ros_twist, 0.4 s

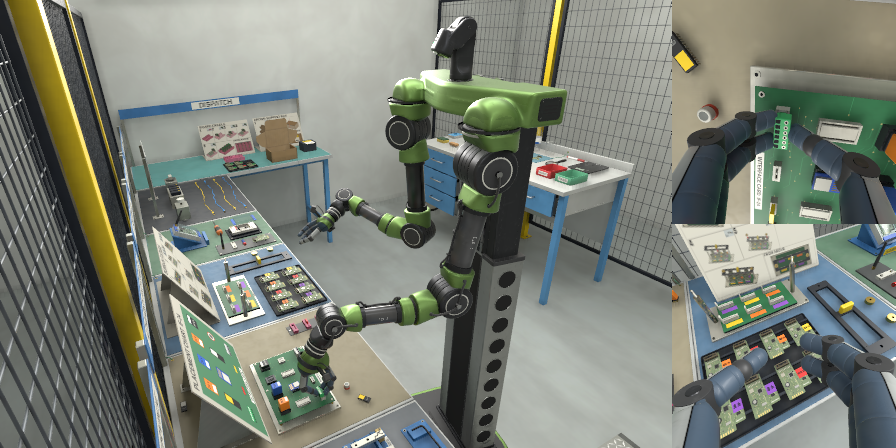R 438 -429 1073, 80 -18 -57, -23 -97 0, 30, tips 0 -24 145, 12 23 146, -12 23 146. L 540 206 908, -9 -2 -100, 98 17 -9, 8, tips 0 11 144, 12 -14 146, -12 -14 146. Base. Camera 701 1094 1866, -23 -87 -43, -96 28 -5

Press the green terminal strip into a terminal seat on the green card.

right_twist: {linear: {x: 0.001, y: 0.001, z: 0.000}, angular: {x: 0.00, y: 0.00, z: 0.00}}
right_gripper: {position: 0.030}
right_thumb: {thumb_x: 0.000, thumb_y: 0.000, thumb_z: 0.000}
right_index: {index_x: 0.000, index_y: 0.000, index_z: 0.000}
right_middle: {middle_x: 0.000, middle_y: 0.000, middle_z: 0.000}
left_twist: {linear: {x: 0.002, y: 0.001, z: 0.002}, angular: {x: 0.00, y: 0.00, z: 0.00}}
left_gripper: {position: 0.010}
left_thumb: {thumb_x: 0.000, thumb_y: 0.050, thumb_z: 0.023}
left_index: {index_x: 0.000, index_y: -0.047, index_z: 0.016}
left_middle: {middle_x: 0.000, middle_y: -0.047, middle_z: 0.016}
cmd_vel: {linear: {x: 0.000, y: 0.000}, angular: {z: 0.000}}
